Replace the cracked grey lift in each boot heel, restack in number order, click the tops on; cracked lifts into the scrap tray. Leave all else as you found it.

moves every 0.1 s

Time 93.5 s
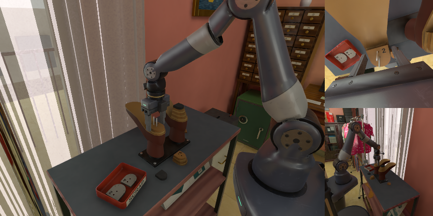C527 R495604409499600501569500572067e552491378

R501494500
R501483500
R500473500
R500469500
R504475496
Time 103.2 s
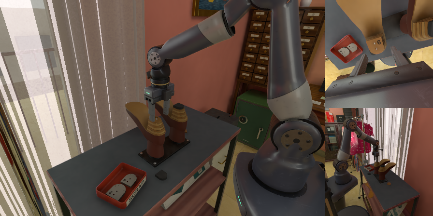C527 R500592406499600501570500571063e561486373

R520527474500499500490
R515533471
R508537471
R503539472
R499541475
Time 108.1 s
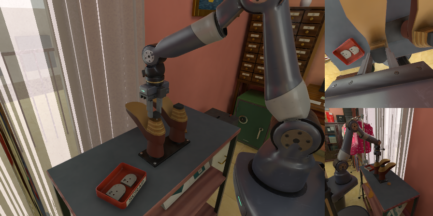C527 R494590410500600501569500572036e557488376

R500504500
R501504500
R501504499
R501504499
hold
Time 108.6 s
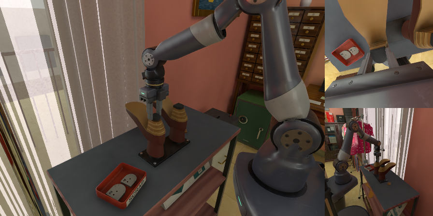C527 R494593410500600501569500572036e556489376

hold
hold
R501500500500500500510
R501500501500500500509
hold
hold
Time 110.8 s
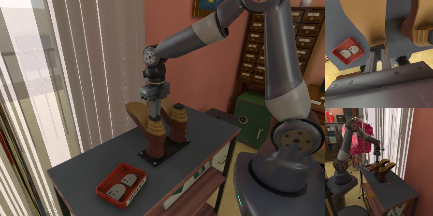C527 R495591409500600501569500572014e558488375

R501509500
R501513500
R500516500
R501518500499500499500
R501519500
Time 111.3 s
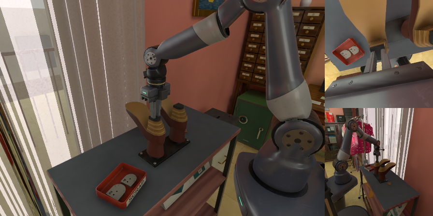C527 R495592409498600502569500572014e558488375

R501517500
R501512500
R501505500
R501501500
R501497500500500500532
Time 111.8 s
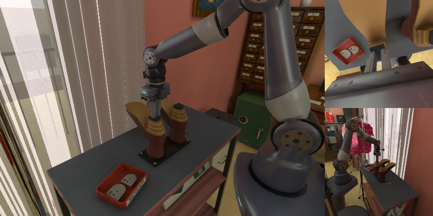C527 R495591409499600501569500572014e558488375

R501496500500500500500
hold
hold
hold
hold
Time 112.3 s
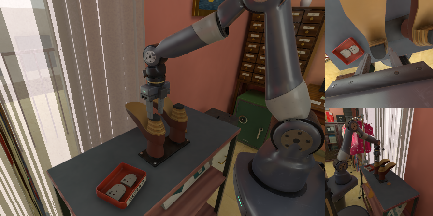C527 R495591409499600501569500572046e558488375

R500501500
R499505501
R499508502
R500506501
R500503500
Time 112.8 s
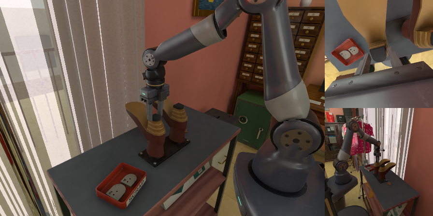C527 R494593410499600501569500572046e557488376

hold
hold
R501499500500500500460
R501499500500500500460
R501500500500500500460
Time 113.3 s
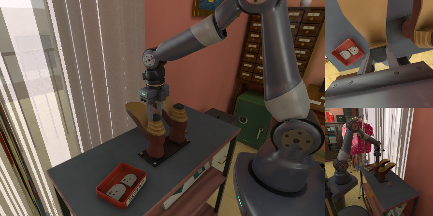C527 R494593410499600501569500572037e557488376

hold
hold
R501499501
R501498501
hold
hold
R500497501
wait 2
R501497501500500501514
hold
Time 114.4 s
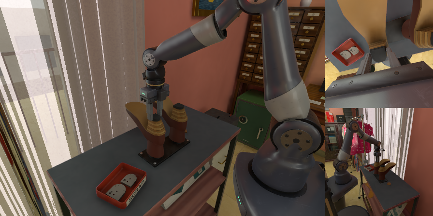C527 R494593410499600501569500572045e557488376

R501498500
hold
R500493499500500500540
R501482499500500500540
R504471497500500500540
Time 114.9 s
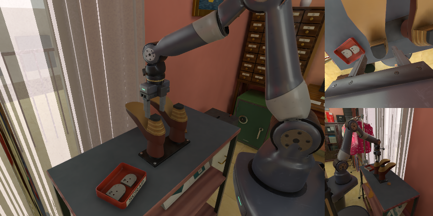C527 R495587410499600501569500572073e559487375

R509463493500500500540
R512464490500500500533
R513474489
R509486491
R504494496
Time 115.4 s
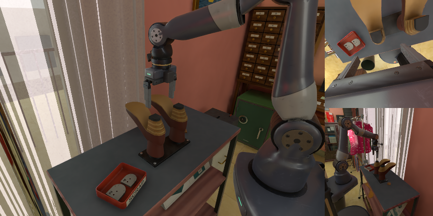C527 R500574405499600501569500572110e569483369

hold
hold
hold
hold
hold
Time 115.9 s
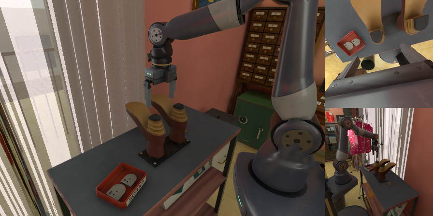C527 R500574405499600501569500572110e569483369

hold
hold
hold
hold
hold
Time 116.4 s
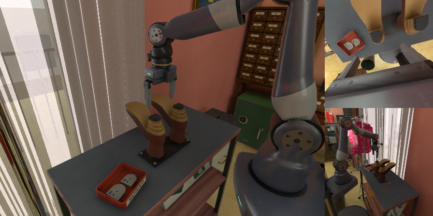C527 R500574405499600501569500572110e569483369

done
